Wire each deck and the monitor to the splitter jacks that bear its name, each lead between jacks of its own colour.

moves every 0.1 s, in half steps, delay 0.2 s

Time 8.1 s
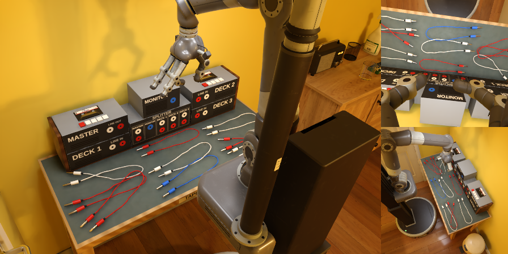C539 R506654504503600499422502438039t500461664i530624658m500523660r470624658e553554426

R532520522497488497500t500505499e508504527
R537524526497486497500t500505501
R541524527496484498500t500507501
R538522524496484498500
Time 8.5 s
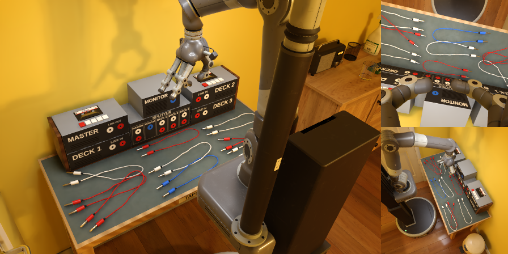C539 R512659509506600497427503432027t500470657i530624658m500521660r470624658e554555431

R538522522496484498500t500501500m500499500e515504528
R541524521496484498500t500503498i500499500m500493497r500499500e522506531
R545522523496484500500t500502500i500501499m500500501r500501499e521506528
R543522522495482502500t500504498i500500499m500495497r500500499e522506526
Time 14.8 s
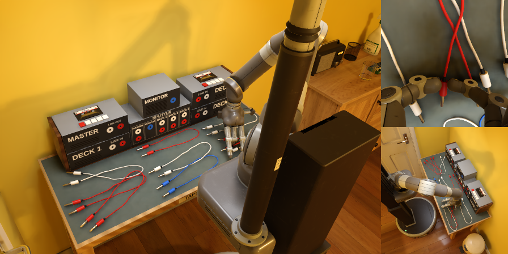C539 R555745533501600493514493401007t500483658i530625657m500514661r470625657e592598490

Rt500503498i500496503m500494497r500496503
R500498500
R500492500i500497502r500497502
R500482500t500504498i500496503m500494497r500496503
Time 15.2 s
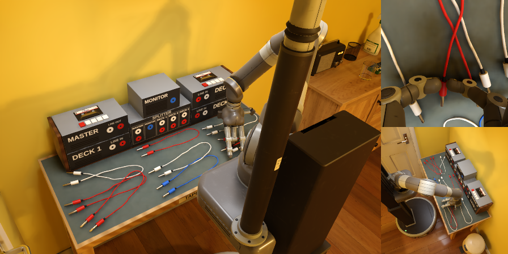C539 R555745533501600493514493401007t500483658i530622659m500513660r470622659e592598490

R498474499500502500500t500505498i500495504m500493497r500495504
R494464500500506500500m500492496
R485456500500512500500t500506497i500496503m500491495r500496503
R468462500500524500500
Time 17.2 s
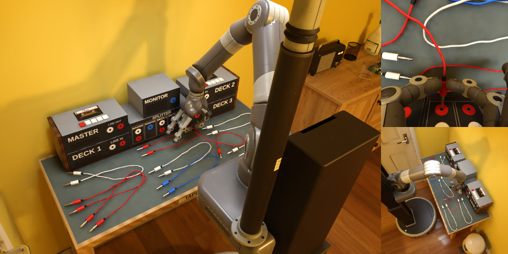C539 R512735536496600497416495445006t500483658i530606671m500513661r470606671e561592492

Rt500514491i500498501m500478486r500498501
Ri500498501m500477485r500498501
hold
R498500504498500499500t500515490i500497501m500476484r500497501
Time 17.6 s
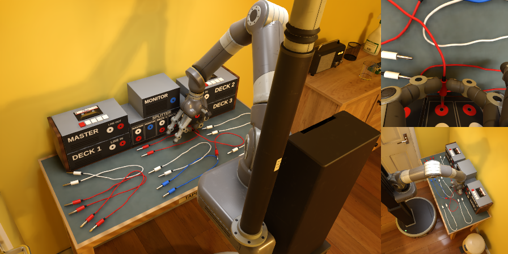C539 R512735536496600497417495445006t500483658i530604672m500513661r470604672e561591492

R494500508
R494500510498500499500t500516490i500497501m500475483r500497501
R494498510
R494500508502500501500t500517489i500498501m500474482r500498501
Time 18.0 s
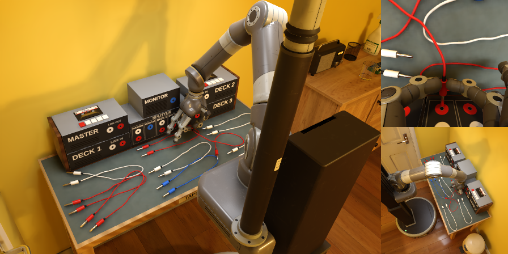C539 R512735538496600496417495445006t500484658i530600673m500513661r470600673e561593493

R494500508506500502500i500498501m500473481r500498501
R494500508508500506500
R495500507511502509500t500518488i500497502m500472480r500497502
R495500507510502506500
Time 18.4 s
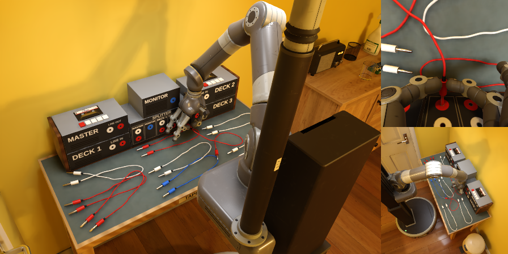C539 R510735540494600499417495445006t500484659i530598674m500512661r470598674e561593493

R495498507507500503500
R495498507504498502500
R494498508502494501500
R494498510t500519487i500498501m500472479r500498501
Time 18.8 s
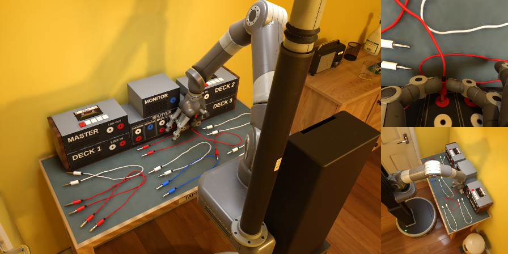C539 R509736541491600504416495445006t500484659i530596676m500512661r470596676e561592492

R494496508499496502500
hold
hold
R497496503504498502500t500516489m500475483
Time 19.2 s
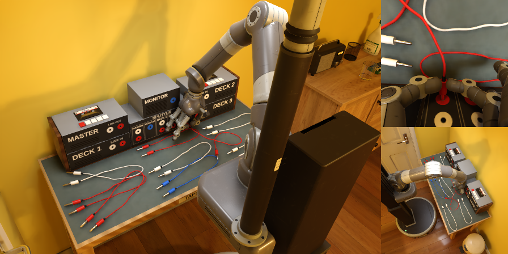C539 R509735542491600503418494443006t500484659i530595676m500512661r470595676e562593493

R497496503506498502500t500507496m500489494
R497496501507496505500t500499500m500501500
R498498499507494505500t500498500m500502500
R500500500507494505500t500497500m500504500
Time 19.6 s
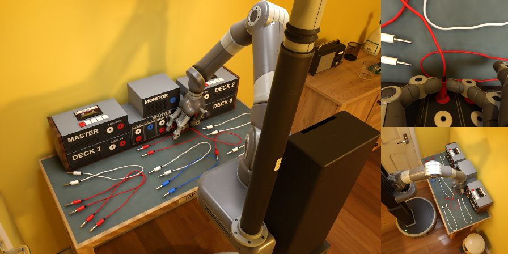C539 R509735542489599506419494442006t500483659i530595676m500512661r470595676e562592492

R501500498508494506500t500495500m500505500
R506500492t500495500i500513493m500506500r500513493
R510500487t500497499i500517491r500517491
R511500485i500520488m500503499r500520488
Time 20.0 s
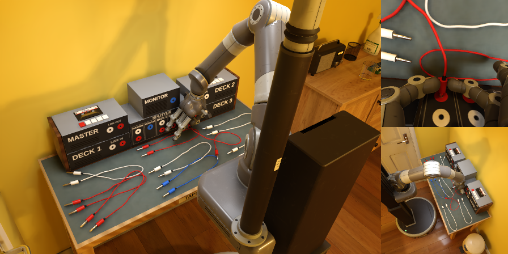C539 R509735541485598511421495438015t500479659i530596676m500517661r470596676e563590491

R511500485i500516489r500516489
R506500490i500514490r500514490
Ri500510492r500510492
hold
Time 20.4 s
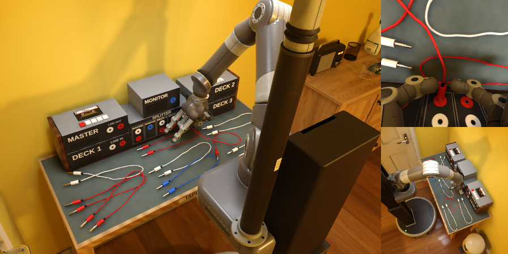C539 R511735539485598511421495438018t500478658i530616664m500520660r470616664e564588489

hold
Rt500504500m500496500
R499500502t500505500i500501499m500495500r500501499
R498500504t500505500
R497500503t500504500m500495500
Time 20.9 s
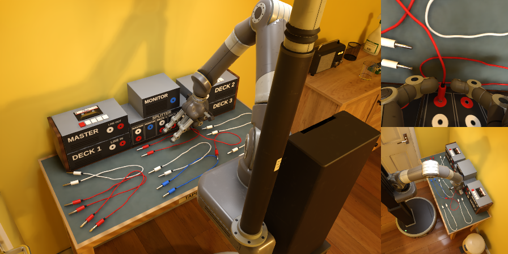C539 R511735539485598511421495438016t500479658i530624658m500518660r470624658e564588489

Rt500503500m500495500
R499500502t500503500m500495500
R499500502t500504500m500495500
R498500504t500504500m500495500
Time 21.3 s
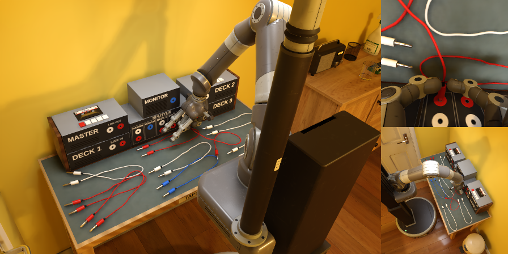C539 R510735539485598511421495438006t500484658i530625657m500512660r470625657e564589490

R495500507t500504500
R491500511t500501500m500499500
R486498518t500501499i500499501m500497498r500499501
R483498521t500502498i500494505m500495497r500494505
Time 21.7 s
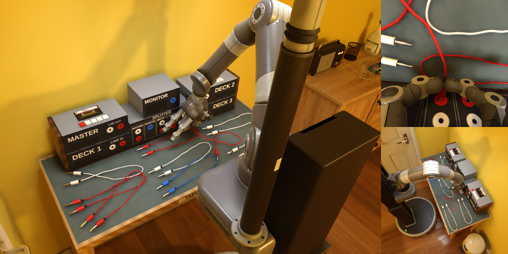C539 R510735540485598510421495439000t500487658i530625657m500509661r470625657e564589490

R480498527i500493506r500493506
R477496530i500492506m500494497r500492506
R480496528i500492506r500492506
Ri500492505r500492505
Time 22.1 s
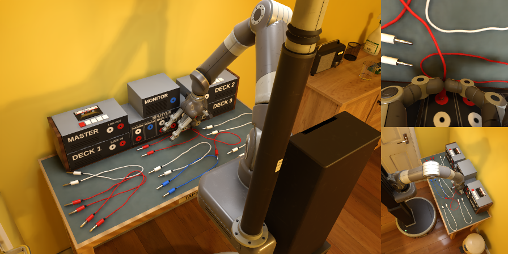C539 R509735542485598510421495439000t500487657i530619661m500508659r470619661e563591491

R491498511t500502500i500493505r500493505
R493500508i500493505m500495498r500493505
R496500505t500503499i500494504m500494497r500494504
R497500501i500492505r500492505
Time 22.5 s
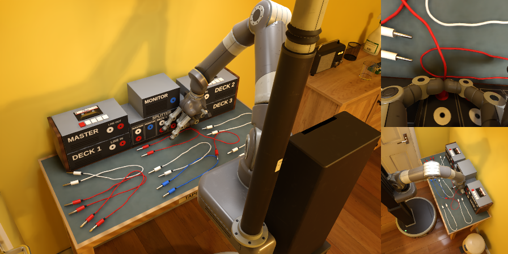C539 R508735543486598510421495439000t500488656i530611667m500507659r470611667e563591491

R498500499t500504499i500493504m500493497r500493504
Ri500492504r500492504
Ri500494503r500494503
Rt500504498i500494503r500494503
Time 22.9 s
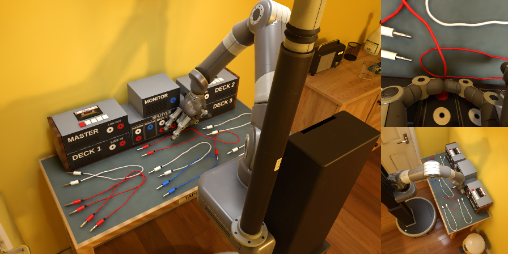C539 R508735543485598511421495439000t500488657i530602673m500506659r470602673e563590491

hold
Rt500499499i500505497m500499498r500505497
R501502498t500490502i500517490m500511500r500517490
R502500496t500485502i500521487m500519501r500521487
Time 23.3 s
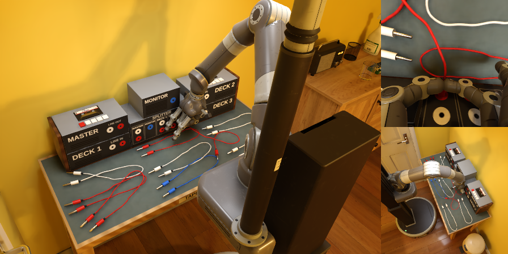C539 R508735543485598511421495438000t500488657i530596676m500506659r470596676e563590491

R504498495t500485502i500520486m500518501r500520486
R505488493t500490501i500513490m500512501r500513490
R508478490t500495500i500509493r500509493
R514470482500510500500t500498499
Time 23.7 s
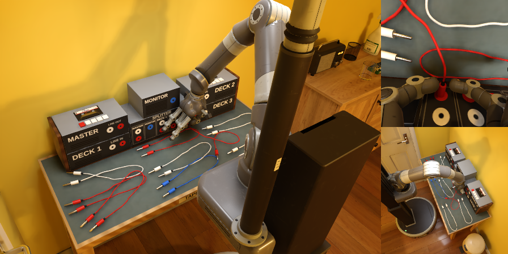C539 R509734542485598511421495438025t500475659i530618662m500523660r470618662e564589490

R522468472498520499500
R530480463498536499500
R535494456498550499500
R538500451496562498500
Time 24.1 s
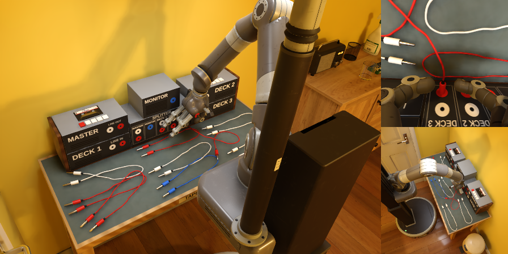C539 R513728537486598512415495448031t500472657i530625657m500526660r470625657e563581483

R540502449494570500500
R539502451494574500500
R536502459496578500500
R531502467496580500500
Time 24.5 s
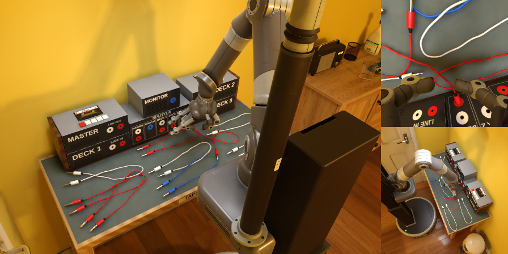C539 R520728528492599514401494488031t500472657i530625657m500526660r470625657e556575476

R526502474496582500500
R523504481496584500500
R518502488495586502500
R515502489497586503500
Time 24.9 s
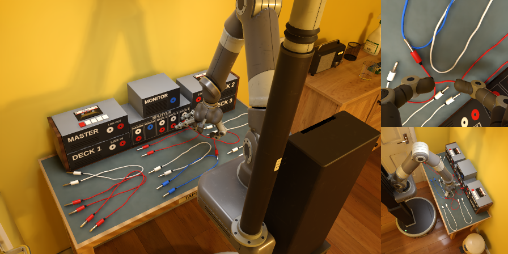C539 R528729519501599513417493555031t500472657i530625657m500526660r470625657e545572470

R517502490497586503500
R516502492498586504500
R516504492500586504500
R517504490500586504500
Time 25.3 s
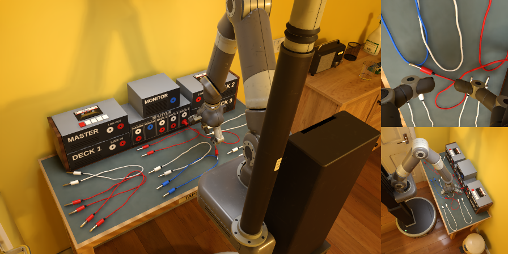C539 R532729517505600508470494595031t500472657i530625657m500526660r470625657e539572468

R519502490500586504500
R517502490502586505500
R517502490503584503500
R515502489501574503500
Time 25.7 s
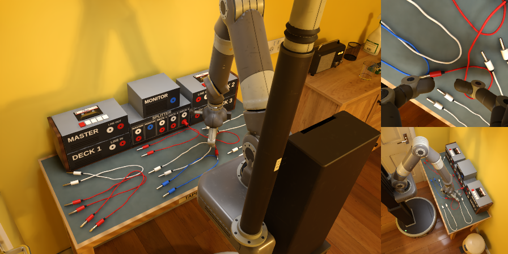C539 R536730515506600505537493593031t500472657i530625657m500526660r470625657e535572467

R512502492502562501500
R511502494502548501500
R506502496502534501500
R503502499502516501500
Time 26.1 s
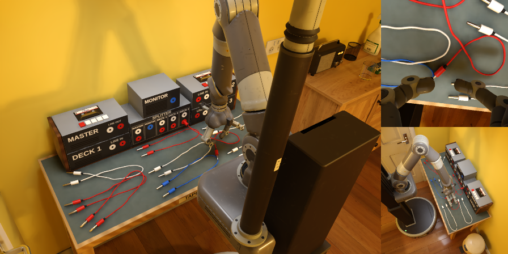C539 R539730513506600504580493560031t500472657i530625657m500526660r470625657e532573466

R502500501
hold
hold
R499516497
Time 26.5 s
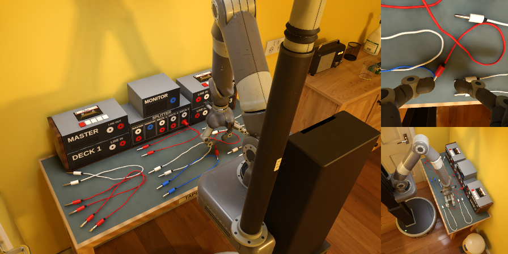C539 R540730513506600504586493550031t500472657i530625657m500526660r470625657e531573466

R499532497500498500500
R498542499500496500500
R498546499500496500500
R500542500
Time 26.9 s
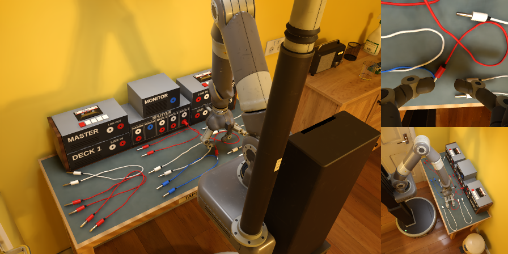C539 R540735512506600504585493552031t500472657i530625657m500526660r470625657e531577471

R500534500
R500522500
R501514498
R500508500
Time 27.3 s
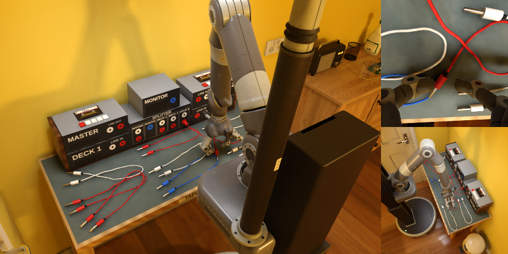C539 R540744512506600503585493553031t500472657i530625657m500526660r470625657e531582477

hold
hold
hold
hold
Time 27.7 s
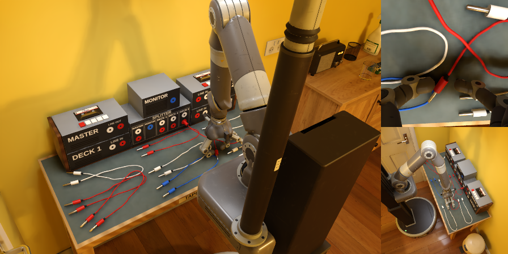C539 R540745512506600504585493553031t500472657i530625657m500526660r470625657e531583478

Rt500506500m500495500
hold
Rm500495500
Rm500495500
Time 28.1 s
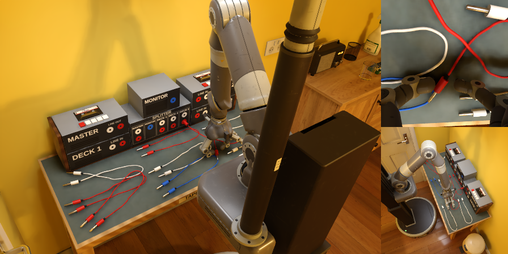C539 R540745512506600504585493553025t500475657i530625657m500523660r470625657e531583478

Rt500502500m500495500
Rt500497500m500495500
Rt500497500m500495500
Rm500495500
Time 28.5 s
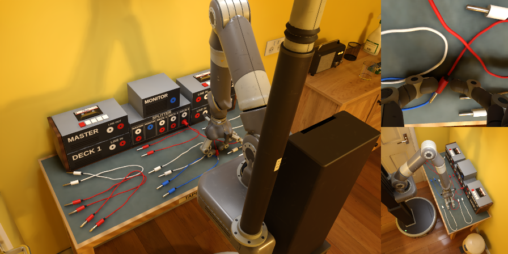C539 R540745512506600504585493553017t500478658i530625657m500518660r470625657e531583478

Rm500495500
Rm500495500
Rm500495500
Rm500495500
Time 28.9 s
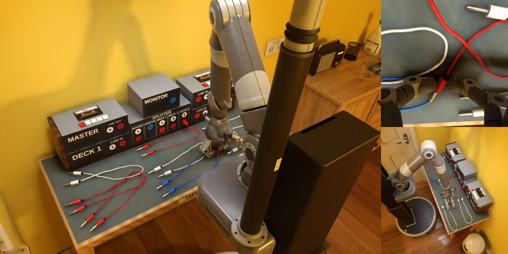C539 R540745512506600504585493553014t500475658i530625657m500512660r470625657e531583478

Rt500505499i500499501m500496498r500499501
Rt500512495i500496503m500487491r500496503
Rt500518491i500493506m500478483r500493506
Rt500518490i500493506m500477482r500493506
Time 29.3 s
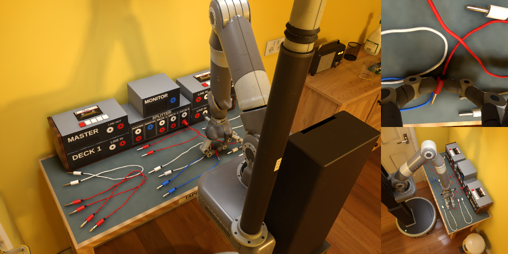C539 R540745512506600504585493553007t500477657i530624658m500507659r470624658e531583478

R500498500t500520489i500492506m500474481r500492506
R500496500i500492506r500492506
R500494500i500492506m500473481r500492506
Ri500492505m500473480r500492505
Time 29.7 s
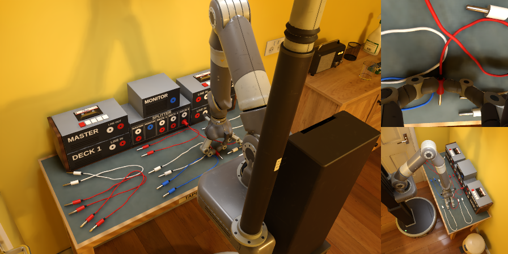C539 R540745512506600504585493553006t500479658i530614666m500508659r470614666e531582478

Ri500492505m500472479r500492505
hold
Rt500521488i500493504m500471479r500493504
hold
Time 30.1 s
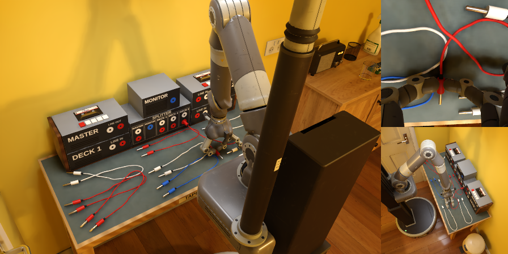C539 R540744512506600504585493553006t500479658i530606671m500508660r470606671e531582477

hold
Rt500522487i500496502m500470477r500495503
hold
hold
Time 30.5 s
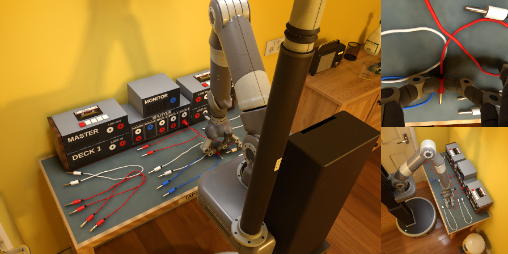C539 R540744512506600504585493553005t500480659i530600674m500509661r470603673e530582477

hold
Ri500498501m500468476r500497501
hold
R500498500
R500494500t500522485m500468475r500495502
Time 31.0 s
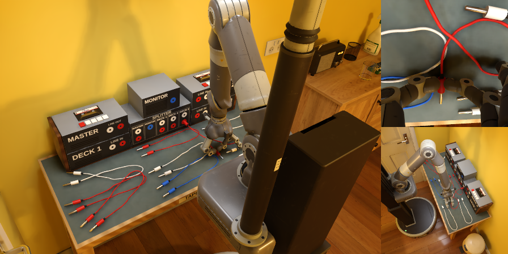C539 R540744512506600504585492553005t500480660i530598675m500509662r470602673e530582477

R500484500
R500474500500498500500i500499500r500494502
R499464502500488500500e512474477
R500460506500476500500
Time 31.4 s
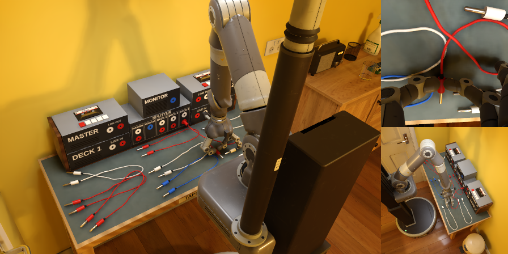C539 R540742512506600504585493553005t500480660i530597676m500508662r470598675e530580475

R500466511498460499500i500499500
R497476514498444499500
R494480519499432502500
R496482520499426502500
